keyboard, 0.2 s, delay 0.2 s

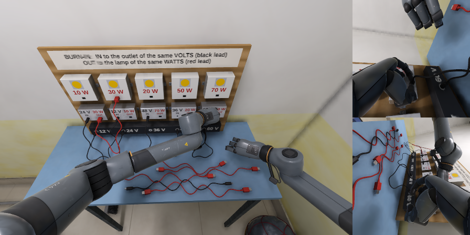R 271 605 403, -3 71 71, -97 -20 16, 12, tips 17 26 107, 26 66 109, 6 44 75, -13 41 67. L 154 547 531, 0 69 73, -97 19 -18, 2, tips 17 -32 108, 25 -56 109, 6 -45 64, -14 -43 57. Base. Camera 726, 0 72 70, 100 0 0

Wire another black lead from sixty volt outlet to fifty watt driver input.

L> a1 w4 i1 x2
